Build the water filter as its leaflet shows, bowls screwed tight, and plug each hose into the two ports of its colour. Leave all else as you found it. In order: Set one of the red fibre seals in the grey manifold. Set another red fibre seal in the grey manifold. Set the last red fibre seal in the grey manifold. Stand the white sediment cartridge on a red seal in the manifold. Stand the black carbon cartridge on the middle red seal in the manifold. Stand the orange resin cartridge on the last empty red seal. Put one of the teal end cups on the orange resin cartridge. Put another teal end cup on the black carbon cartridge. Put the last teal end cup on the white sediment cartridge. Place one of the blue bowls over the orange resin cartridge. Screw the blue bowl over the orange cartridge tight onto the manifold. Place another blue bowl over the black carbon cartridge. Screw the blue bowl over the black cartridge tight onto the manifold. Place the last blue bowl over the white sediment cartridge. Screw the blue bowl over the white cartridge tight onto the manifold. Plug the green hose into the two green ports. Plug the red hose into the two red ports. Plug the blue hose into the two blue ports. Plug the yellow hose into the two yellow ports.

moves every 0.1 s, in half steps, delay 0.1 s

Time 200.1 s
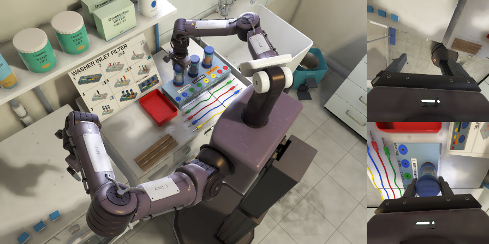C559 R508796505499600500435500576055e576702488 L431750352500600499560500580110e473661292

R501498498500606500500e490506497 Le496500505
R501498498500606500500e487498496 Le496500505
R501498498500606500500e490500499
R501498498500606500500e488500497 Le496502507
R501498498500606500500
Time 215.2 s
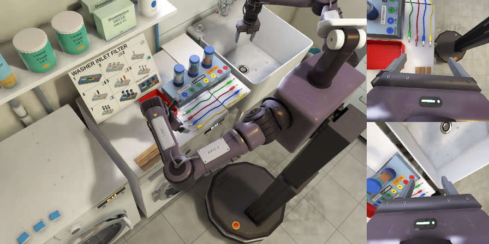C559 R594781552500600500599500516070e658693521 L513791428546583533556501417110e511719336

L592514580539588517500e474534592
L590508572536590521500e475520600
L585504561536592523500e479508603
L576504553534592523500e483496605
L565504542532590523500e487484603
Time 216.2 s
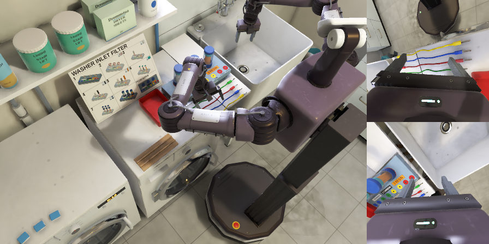C559 R594782552500600500599500516070e659693521 L549797457538593497410536475110e503718387

L486500505510574525500e516448572
L478500502506570527500e521446562
Re490498499 L472496500502562524500e521448556
L466492501500556524500e524454548
L462490501498550522500e521458538
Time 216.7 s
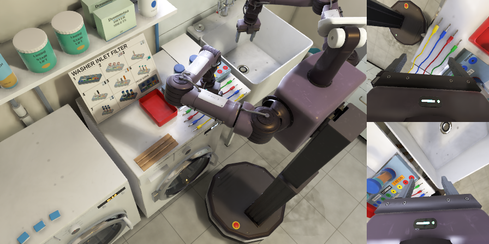C559 R594782552500600500599500516070e659692521 L543797458508599486409513540110e508703405

L462488501496544520500e523462536
L466488501494536518500e523462532
L470488499495530516500e520472526
L474488500497524512500e517476517
L478490500497516510500
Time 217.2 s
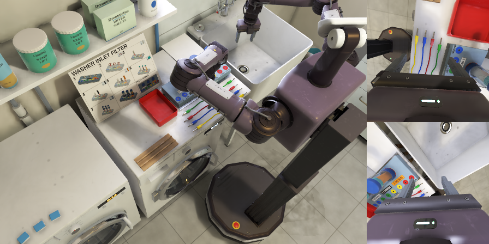C559 R594782552500600500599500516070e659692521 L533794460486597483429502570110e513692413

L486494497498510506500
L494496498500506502500
hold
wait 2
L500500496
L499500494
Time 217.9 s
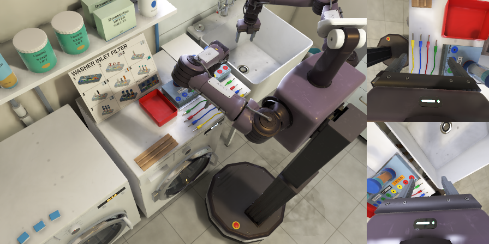C559 R594782552500600500599500516070e659693520 L531793460481597483434500575110e515690415

hold
hold
hold
R500498496500454500500 L488512503e509498513
R500498496500410500500 L475530512500500502460e514502521
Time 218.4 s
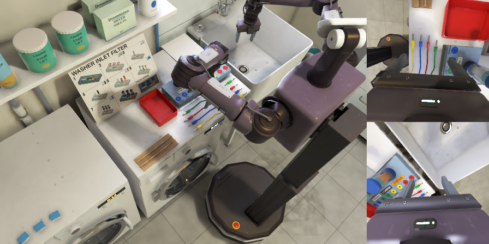C559 R594782552500600500598500521070e659693520 L530793460481597483434500575110e515690414

R500498498500396500500 L468550517500500502460e516520527
R500498498500394500500 L468568517500500500460
R500498498500394500500 L475572512
R500498496500394500500 L484566505
R501496494502392500500 L492552501502500500460
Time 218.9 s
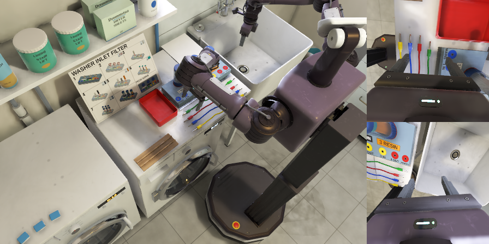C559 R594782553500600499535501594070e657688520 L523810464481596482434500575088e518696420

R502496494502394500500e484480495 L498536498502500500460
R502498496500394500500e486492497 L502518496502500500460
R500496498500394500500 L500504498500500500473
R500498498500394500500e490506501 L500498498
R498498496500394500500
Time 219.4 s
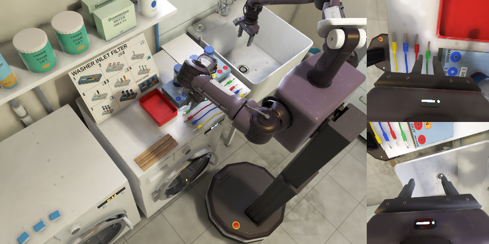C559 R594782552500600500439500579070e656685519 L522816465480597482434500575025e519702422

R500500496500394500500e490500499
R500498496500394500500
R500496496500394500500e492502499
R500496496502392500500e494508501
R502500496500394500500e494508501
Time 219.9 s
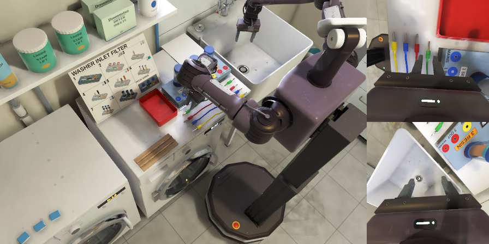C559 R594782552500600500401500489070e656684519 L522816465480597482434500575025e519702422

R500498496500394500500
R500498498500394500500e490500499
R500496496500394500500
R500498496500394500500e492506501
R499500494500400500500e492514503
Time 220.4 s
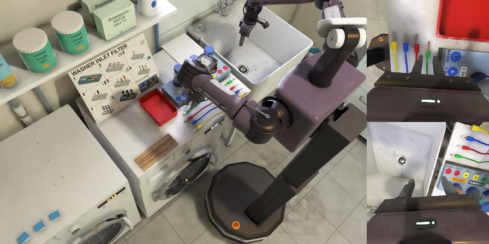C559 R594782552500600500457500410070e656684519 L522816465481597482434500575025e519702422

R494510475500436498500
R484520456500470498500
R479528444501476494500
R479532438501470490500
R481534442501468488500
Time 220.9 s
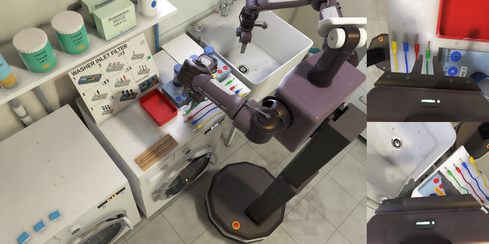C559 R591787543504600500505500400070e653686519 L522816465480596482434500575025e519702422

R482534448503466488460
R482532450503464490460
R484532452503464490460
R486534455505466488500
R484534454505466488467
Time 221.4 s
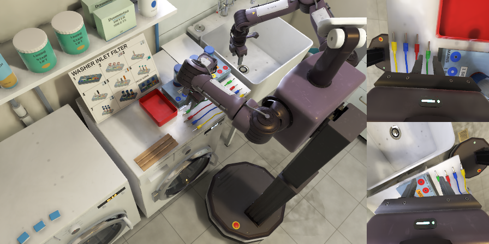C559 R586797530514599506538500408052e641688517 L522816465481596482434500575025e519702422

R482538452505466490500
R482542454507466493500
R484546454507470493500
R487546461504478494500
R492548475e473546490
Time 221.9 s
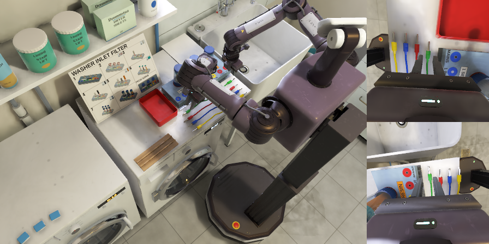C559 R580809518519597516564500423026e626693512 L522816465481597483434500575025e519702422

R497544490e492554499
R502526498500500500500
hold
hold
hold
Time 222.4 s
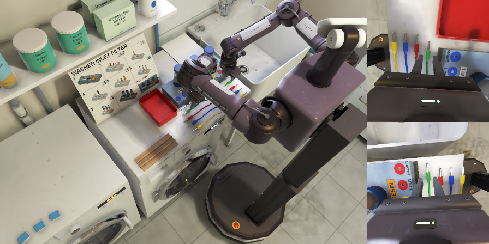C559 R580816516520597517566500425026e623702511 L522816465481597482434500575025e519702422

R502514498 L500516496
R502532500 L498534498500498500500
R502538500e494540496 L498538500
R502534500e502544498 L500534500e504540500
R504528498e504538498 L504530498
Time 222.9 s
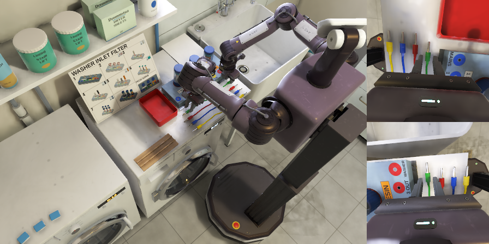C559 R580823516520597517566500425026e622707511 L521823465481596482433500574025e520706423

R504522498e498530496 L502524496
R502512498 L502512498
hold
L500498498
R500500498500500500474 L500498498502500500474
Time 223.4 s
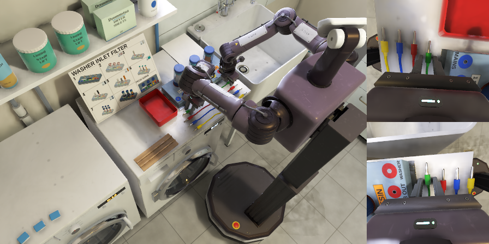C559 R580827516520597517566500425026e623712511 L522828465481596482433500575025e521712423

hold
R502498496
hold
hold
hold
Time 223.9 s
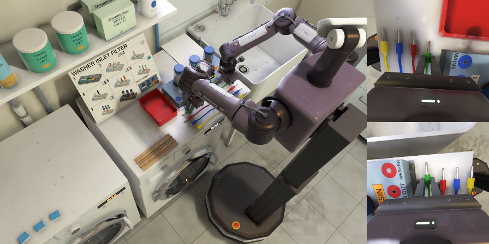C559 R580827516520597517566500425013e623712511 L522828465481597483433500575013e520711423

R500494498 L500494498
R498474498498502504500 L500474498502498498500
R496450496493504507500 L502452500507496493500
R491438493489510515500 L504438504513492485500
R483436489482514523500 L505434508520486480500
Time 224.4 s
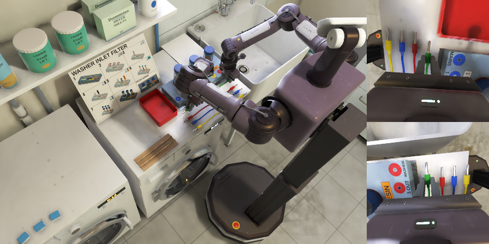C559 R579820516516598513564500423013e626709513 L522821465485598486432500573013e518708420

R477442486480516526500 L505440512524484478500
R473450484480518526500 L505450514524484478500
R471458486482518527500 L507460517524482478500
R471466486484518529500 L507466517526482480500
R471474484484518529500 L507474515526482480500
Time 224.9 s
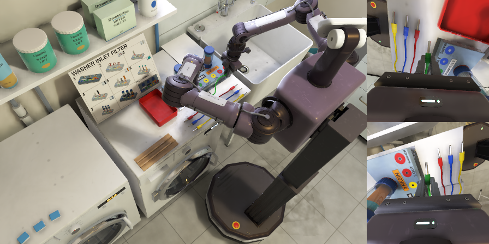C559 R572806512492600495551500414013e642703519 L523807469506600508421500561013e506701402

R473480484484518529500 L507480515526480482500
R473486486486520529500 L507486515527480484500
R475492486488520527500 L505490514527482484500
R473494486489520529500 L505494514527480484500
R471496486491520529500 L506496519529480486500
